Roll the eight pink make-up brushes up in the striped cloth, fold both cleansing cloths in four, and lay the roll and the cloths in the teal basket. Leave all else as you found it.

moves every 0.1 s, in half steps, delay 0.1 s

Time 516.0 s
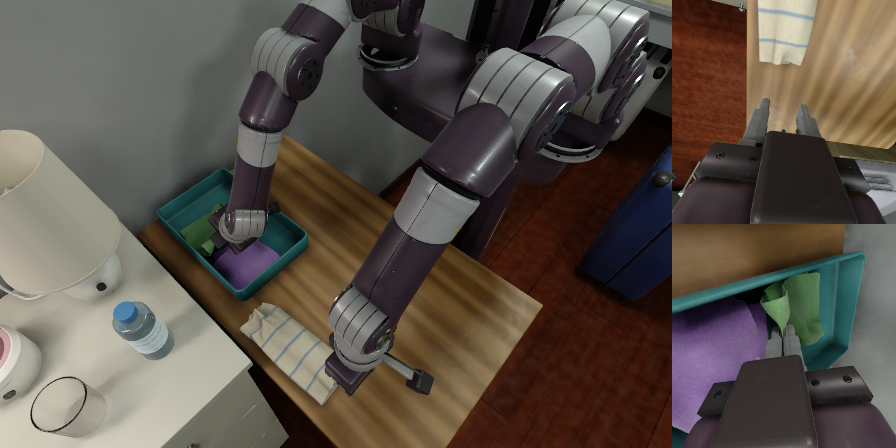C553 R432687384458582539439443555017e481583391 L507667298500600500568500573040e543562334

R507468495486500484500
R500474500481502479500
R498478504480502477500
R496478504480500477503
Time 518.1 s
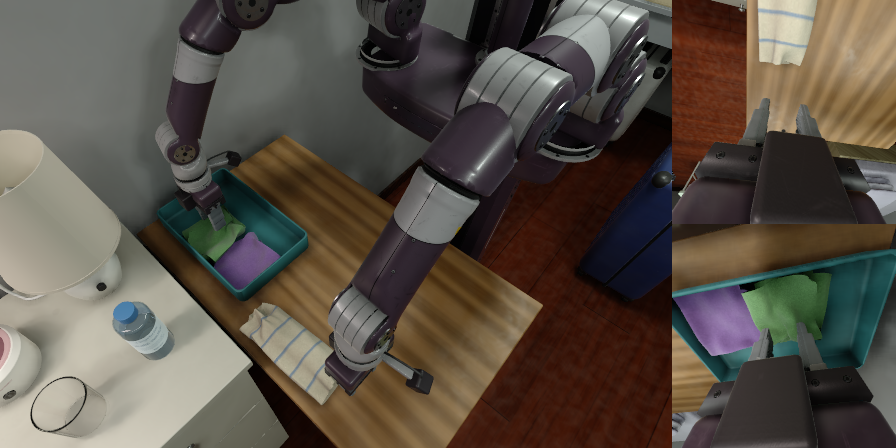C553 R428679388500600500427500568037e464566410 L506667298500600500568500573040e543562334

R515508532
R514510530
R512516524
R507522517
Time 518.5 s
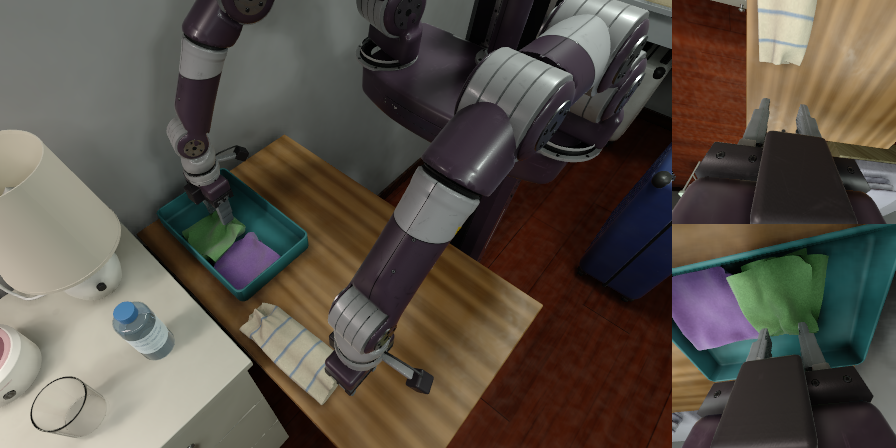C553 R430682394500600500427500568041e463566413 L507667298500600500568500573040e543562334

R506528510
R504532504
R503532504
R502530501499500502500
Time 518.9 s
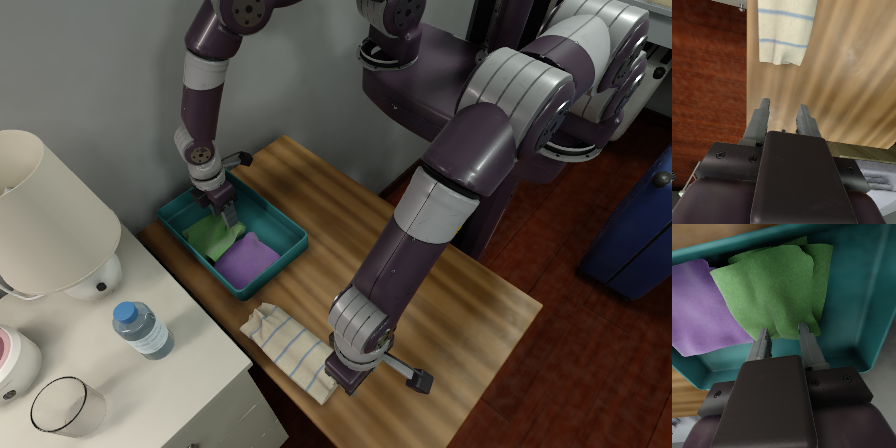C553 R431689396501600500427500568041e462572413 L506667298500600500568500573040e543562334

R502522501
R504514502
R504506502
hold
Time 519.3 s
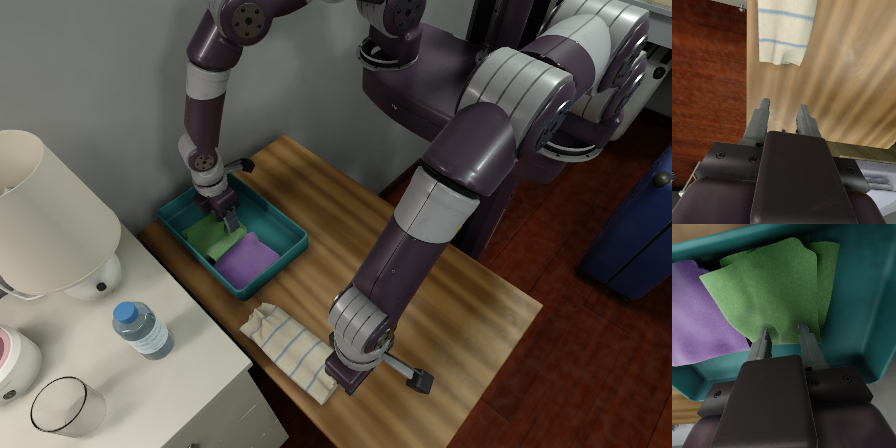C553 R431692396500600500427500568040e461574412 L507667298500600500568500573040e543562334

R504504502
hold
hold
hold
hold
hold
R503502504
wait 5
R503502504502500501504
R499502506
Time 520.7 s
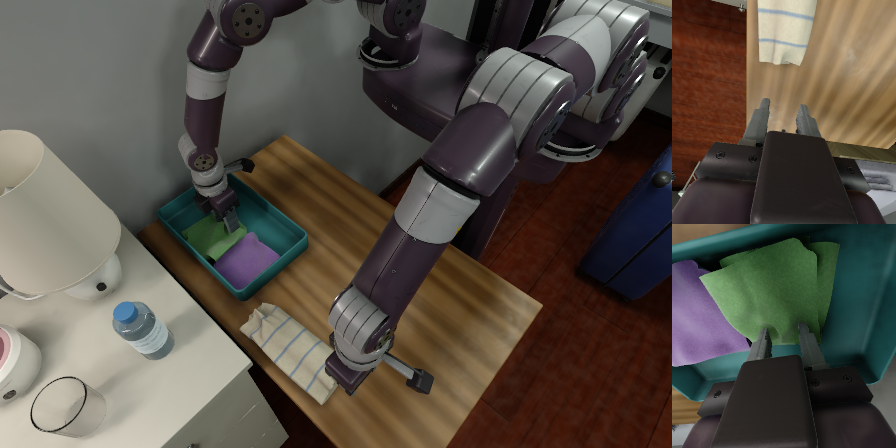C553 R431692396500600500427500568040e461574412 L507667298500600500568500573040e543562334

R496502509500500500505
R495502511
R494502513502500501503
R491498509
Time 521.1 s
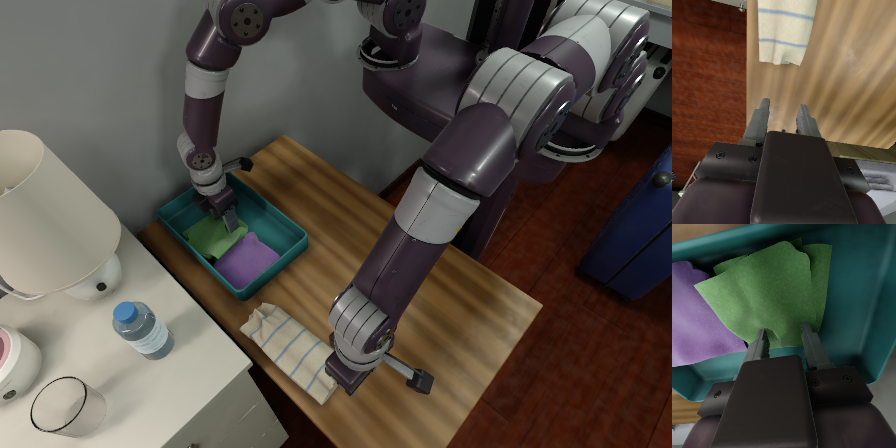C553 R429693397500600500427500568050e460575414 L506667298500600500568500573040e543562334

R494498508
R494500508
R493500510
R491502509
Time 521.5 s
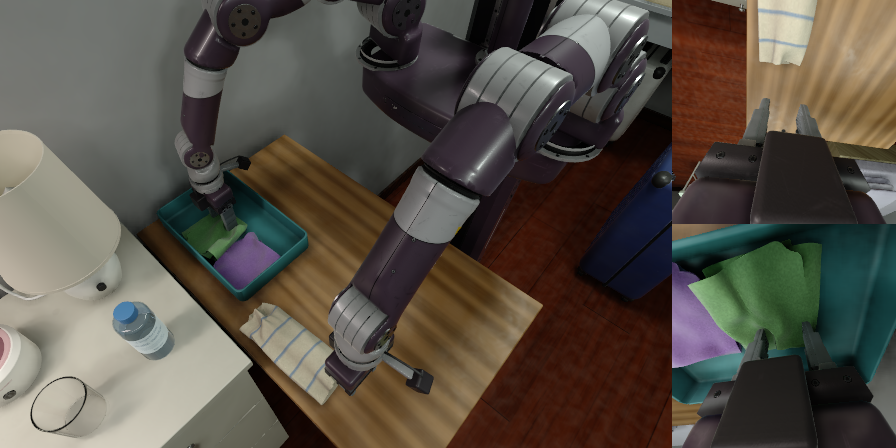C553 R428693399500600500427500568050e459576415 L507667298500600500568500573040e543562334

R491502509
R494502508
R494502508
R494502508
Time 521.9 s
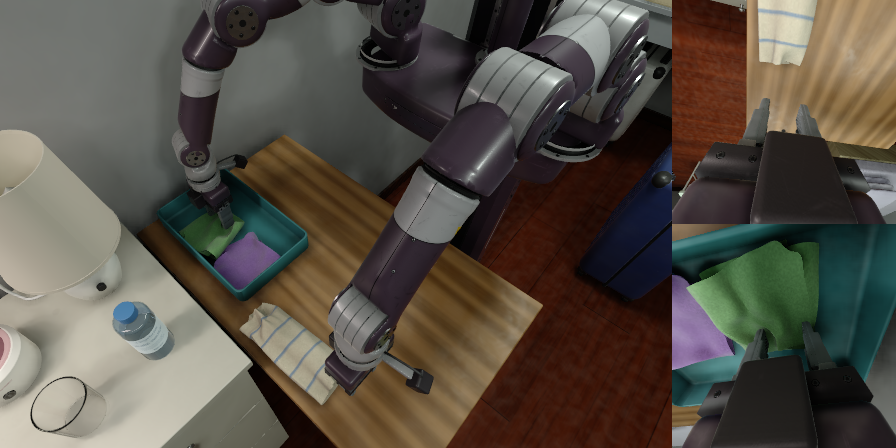C553 R425694401500600500427500568050e458577416 L507667298500600500568500573040e543562334

R495502506
hold
R501500503
hold
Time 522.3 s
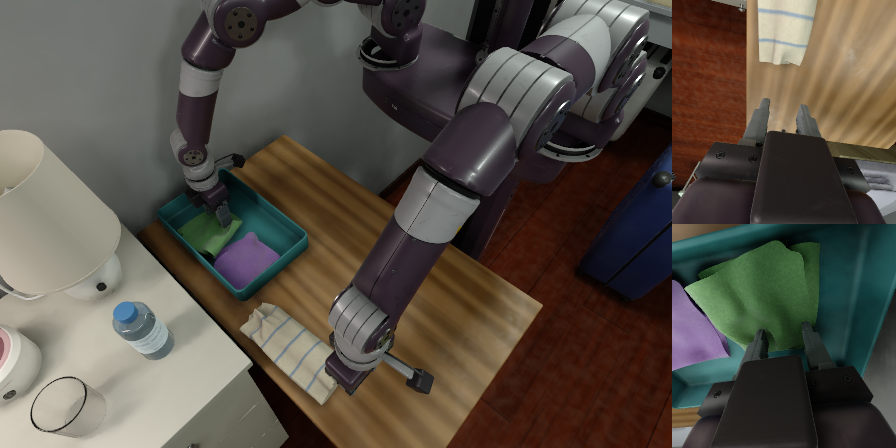C553 R424694402500600500427500568050e458577417 L507667298500600500568500573040e543562334

hold
R502490501
R504482502
R504468502498500499500
R503456499
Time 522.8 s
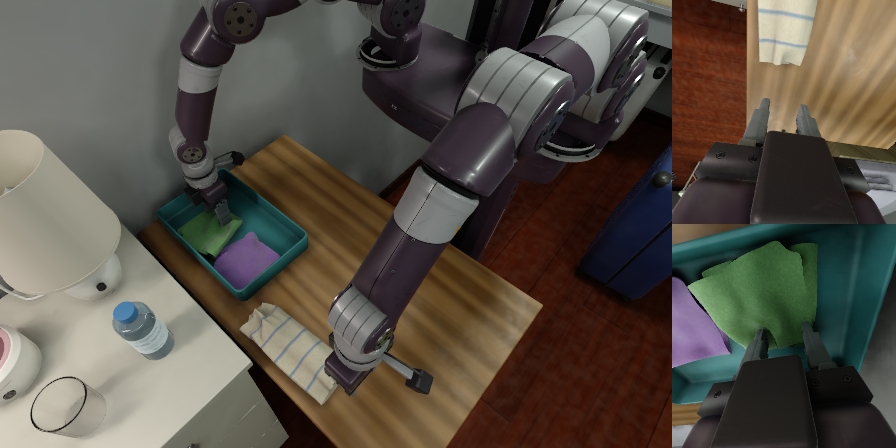C553 R424690402500600500427500568050e458574417 L506667298500600500568500573040e543562334

R503452495
R505452489
R507454486
R508456484
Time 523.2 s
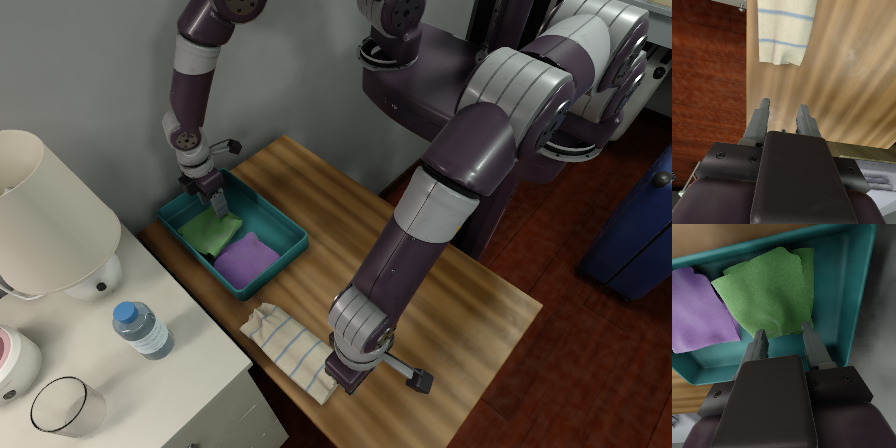C553 R425680400500600499427500568050e461566417 L506667298500600500568500573040e543562334

R506466487
R504476491
R504488496
hold
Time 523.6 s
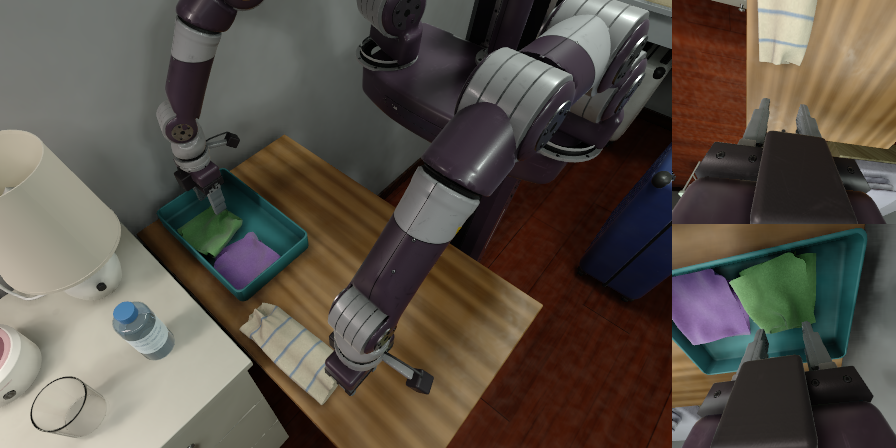C553 R426675398500600500427500568050e463562416 L507667298500600500568500573040e543562334

R502498501
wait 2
R507496495500506500500 L502500501
R514494485500514500497 L499502502
R521490472500522500500 L496506503
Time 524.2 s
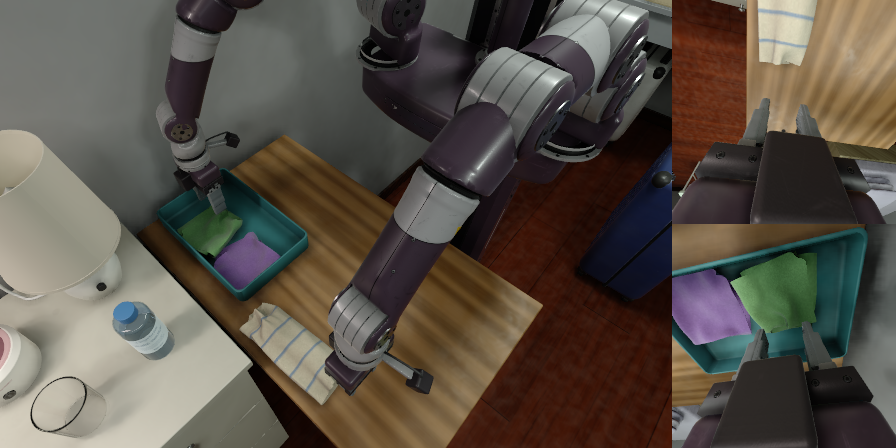C553 R426675397500600500429501570050e463561415 L506667298500600500568500573040e543563334

R527486464500530500500 L495508502
R530486459500534500500 L495508502
R531488460500536500500 L494508504
R530488459500536500500 L494510504
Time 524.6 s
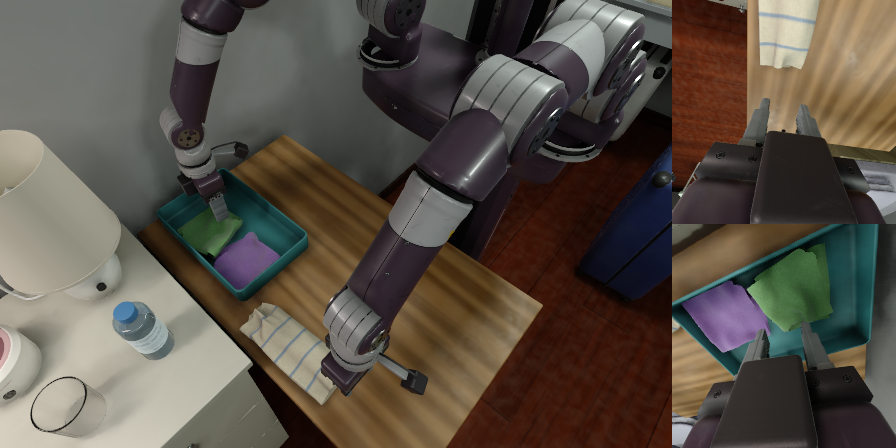C553 R432673389500600500447500585047e467559410 L505669298500600500568500573040e542565334

R528490458500534500497 L494510504
R527492455500534500500 L494510504
R525496454500536500500 L494508504
R523498454500536500500 L494508504
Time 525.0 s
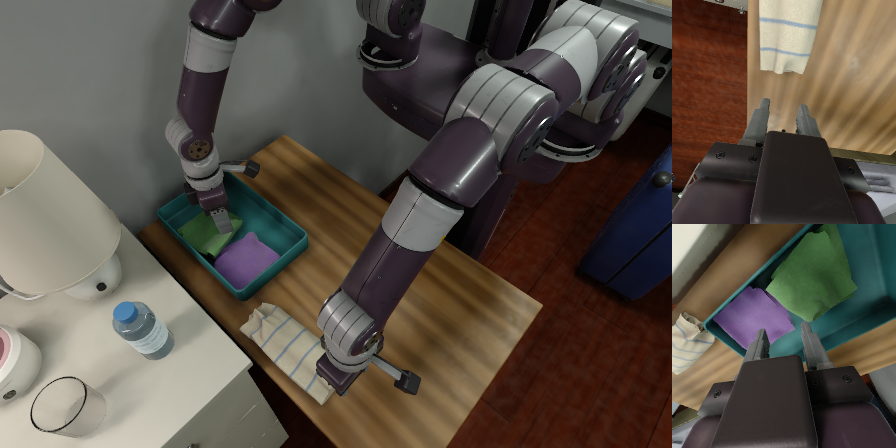C553 R437671379500600500471500596047e471559404 L503672299500600500568500573040e541567334

R523500454500534500496 L494508504
R523500454500534500500 L494508504
R523500454498536499500 L494508504
R523500454497536501500 L494510504
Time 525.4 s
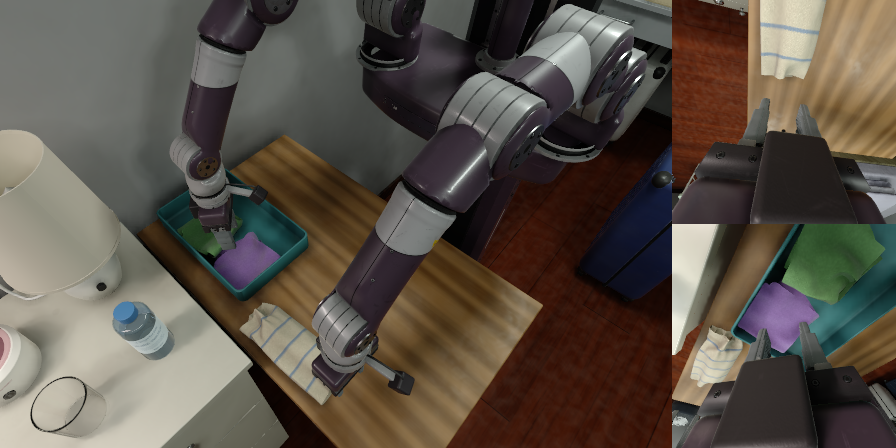C553 R442671369500600501497499600043e475561398 L501674299500600500568500573040e539570334

R522500455499534502500 L494510504
R522498453499534502500 L495510502
R523500454500534500497 L496510503
R523500454498534499500 L496510504
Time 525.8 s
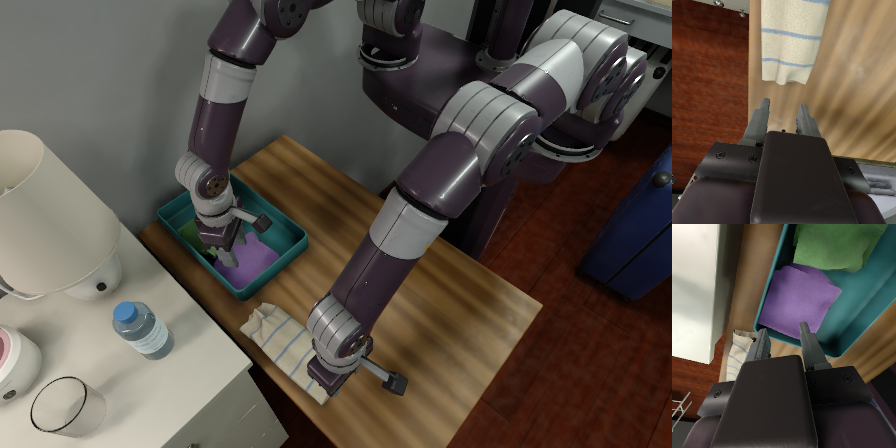C553 R447672358500600500524500597043e478564393 L500677300500600500568500573040e538573334

R523502454497536501500 L494510504
R523504454499536502500 L494510504
R524508452500534500500 L496510503
R529522447500534500500 L496510503
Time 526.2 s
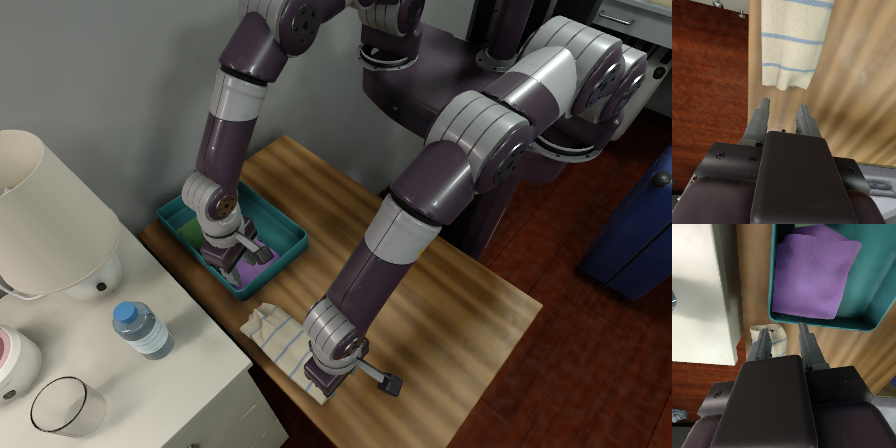C553 R451673348500600500548500588040e482568387 L498679300500600500568500573040e537575334

R531534444497534501500 L496510504
R527534455497526501500 L496506503
R517524471497516501500 L496502503
R509512487497508501500
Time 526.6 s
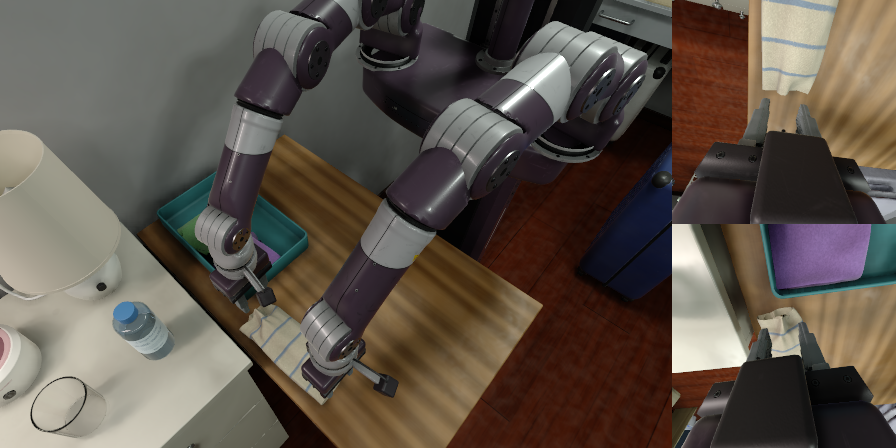C553 R457679337500600500566499575040e485578382 L497681300500600500568500573040e536577335

hold
R502498501500500500500
hold
L502500501
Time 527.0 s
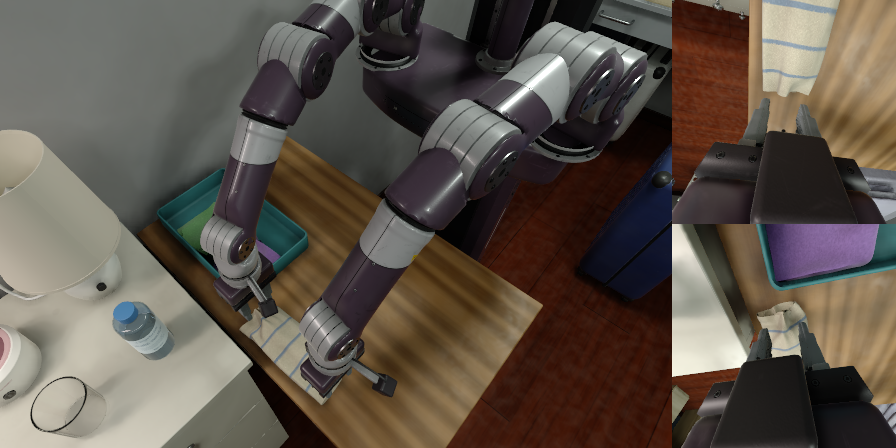C553 R458680336500600500568500573040e486579382 L497682300500600500568500573040e536577335

hold
R501500503
R501504503 L501502503
R501510503 L501508503
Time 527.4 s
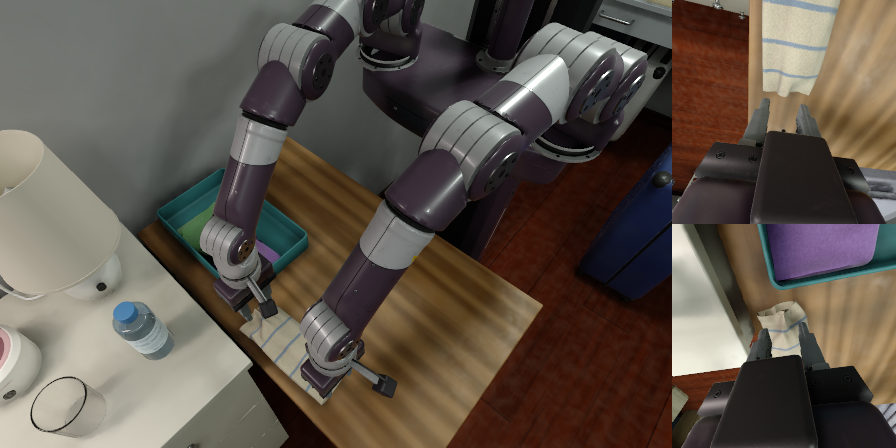C553 R458681336500600500568500573040e486579382 L497682300500600500568500573040e536578335

R501518503 L502518501
R501524503 L500524500
R501530503 L500528500
R501530503 L499528502
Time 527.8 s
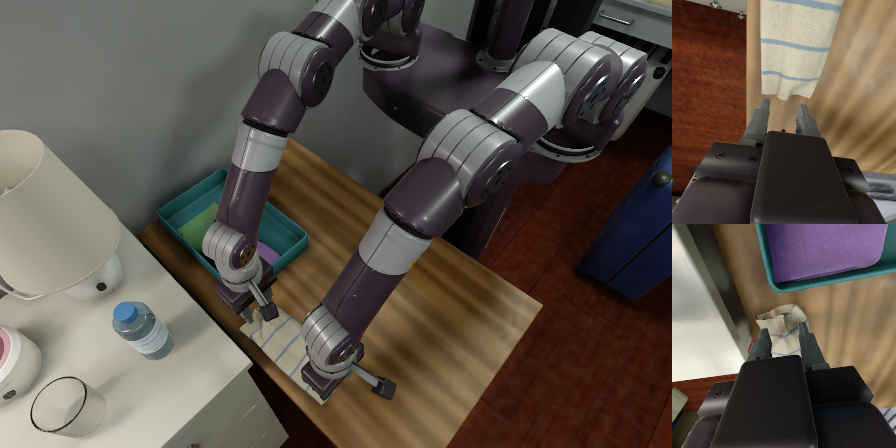C553 R458686336500600500568500573040e485584381 L497687300500600500568500573040e536583334

R501528503 L501528503
R501526503 L501526503498500499500
R502520501 L500520500
R503514504 L502512501
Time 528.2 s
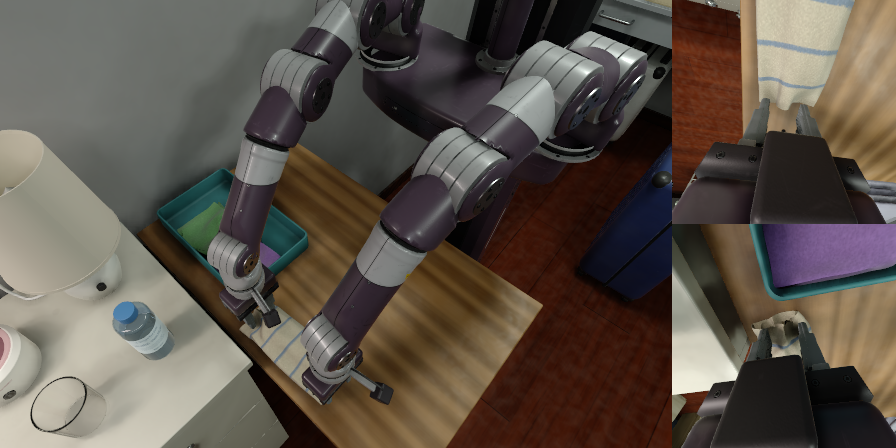C553 R457692336500600500568500573040e485590381 L496693300500600500568500573040e535588334

R501506503 L502506501
R503506504
hold
L501498503
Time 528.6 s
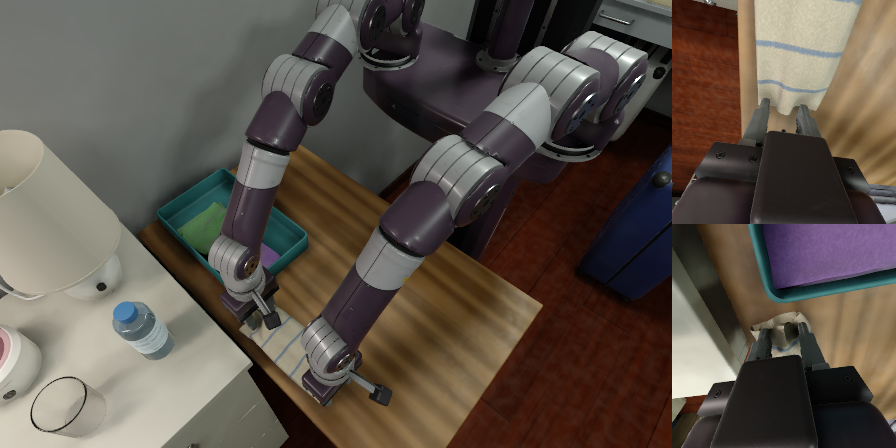C553 R457692336500600500568500574040e485590381 L496694300500600500568500573040e535590334

hold
hold
hold
R503504504499500502497
R501500503
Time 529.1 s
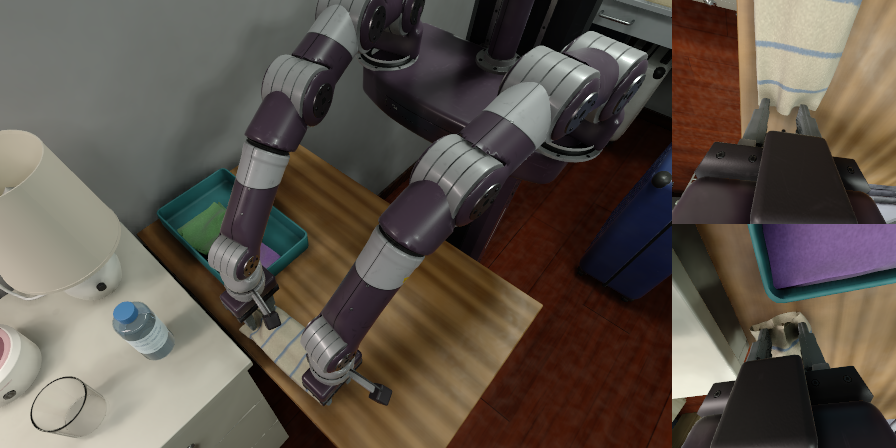C553 R457692336500600500568500574040e485590381 L496694300500600500568500573040e535589334

R498498504499500502496 L500500500
R496496504499500502504
R493498505 L502500501502500501500
R491502504500500500510
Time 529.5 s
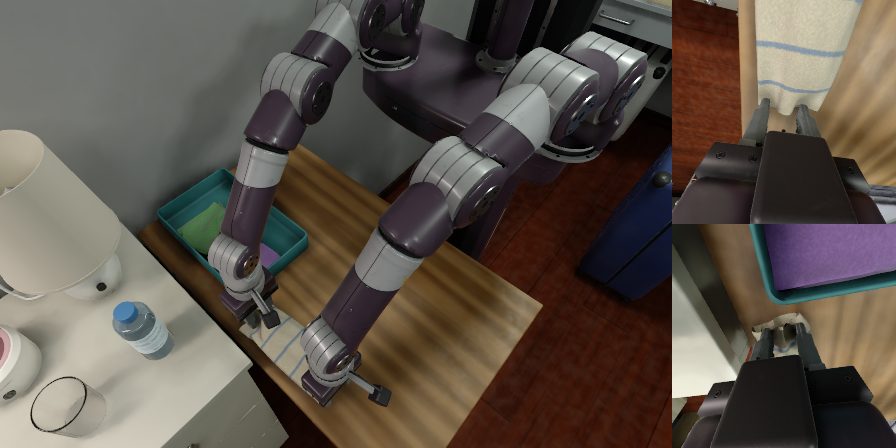C553 R456692336500600500568501574040e484589381 L496695300500600500568500573040e535590334

R494506504 L503500504
R499510502500500500494 L501500503
R502508501 L502500501
R504504502500500500495 L502500501
